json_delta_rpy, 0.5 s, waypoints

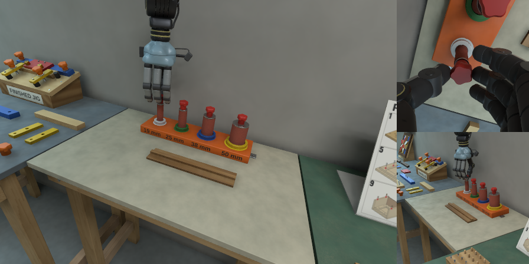R 706 -200 141, 0 -1 -100, -100 -8 0, 27, tips 0 -28 176, 30 21 178, 0 22 178, -30 21 178. Camera 49 -370 384, 87 2 -49, 9 -99 12

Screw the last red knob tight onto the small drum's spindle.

{"arm": {"position": {"x": 0.5, "y": -0.3, "z": -0.5}, "rotation": {"roll": 0.0, "pitch": 0.0, "yaw": -19.1}, "grip": 0.06, "thumb": {"thumb_x": 0.0, "thumb_y": 15.3, "thumb_z": -4.1}, "index": {"index_x": 0.0, "index_y": -4.5, "index_z": -2.2}, "middle": {"middle_x": 0.0, "middle_y": -5.7, "middle_z": -1.9}, "ring": {"ring_x": 0.0, "ring_y": -2.8, "ring_z": -2.2}}}
